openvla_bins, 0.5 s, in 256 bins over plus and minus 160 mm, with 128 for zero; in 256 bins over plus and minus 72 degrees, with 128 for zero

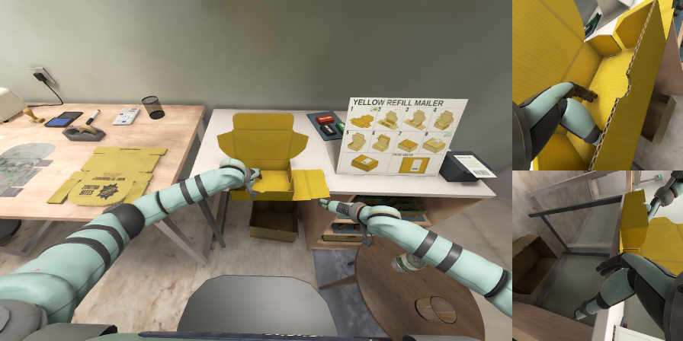R 293 138 660, 21 9 97, -92 -31 23, 73, tips 12 -4 105, 18 81 105, 4 82 105. L -10 60 680, 0 63 78, -51 67 -54, 81, tips 14 7 103, 18 -89 104, 3 -92 105. Base. Head 1 47. Camera 573, 0 -64 -77

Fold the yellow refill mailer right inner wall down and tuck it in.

125 103 102 151 147 100 233 128 124 127 128 131 128 128 129 128 128 128 128 128 128 128 255 128 128 128 128 128 128 128 130 128 128 128 128 128 128
